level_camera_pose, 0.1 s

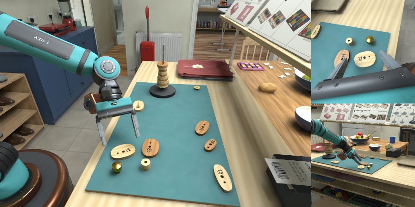R -107 395 443, 26 73 -63, -93 0 -38, 94. Camera 461, 0 52 86, 100 0 0
R473599361526573437407500462094

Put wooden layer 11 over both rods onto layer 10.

R474602360
